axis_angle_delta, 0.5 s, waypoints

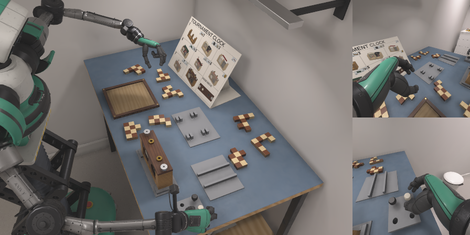R 636 -263 54, 13 65 -75, 98 -20 0, 38, tips 15 20 124, 24 73 125, 6 73 125, -10 40 67, -21 39 60. L 488 410 207, 16 -61 -78, -96 7 -26, 41, tips 14 -19 125, 24 -75 126, 6 -74 125, -10 -40 66, -21 -39 59. Base. Camera 520 -858 1096, 4 71 -70, 100 -5 0

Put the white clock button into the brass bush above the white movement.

right position: 0.0 0.6 -0.8; rotation: -0.52 -0.47 -0.72 0.2; gripper: 3.0; thumb: 0.0 0.5 0.0; index: 0.0 -0.5 0.0; middle: 0.0 -0.5 0.0; ring: 0.0 0.0 -0.1; little: 0.0 0.0 0.0
left position: -0.1 -0.1 0.0; rotation: 0.78 -0.10 -0.62 0.5; gripper: 4.1; thumb: 0.0 0.0 0.0; index: 0.0 0.0 0.0; middle: 0.0 0.0 0.0; ring: 0.0 0.0 0.0; little: 0.0 0.0 0.0
base: 0.0 0.0 0.0
